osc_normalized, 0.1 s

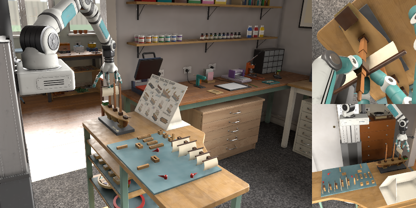R 480 484 251, 0 4 -100, 10 -99 -4, 18, tips 0 -18 147, 89 -29 145, 10 13 146, -10 13 146, -91 -29 145. Base. Camera -27 -1207 703, 42 85 -31, 90 -44 2

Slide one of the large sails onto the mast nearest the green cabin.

[0.000, 0.000, -0.065, 0.000, 0.000, 0.000, 0.96, 0.000, 0.000, 0.000, 0.000, 0.000, 0.000, 0.000, 0.000, 0.000, 0.000, 0.000, 0.000, 0.000, 0.000, 0.000, 0.000, 0.000, 0.000]
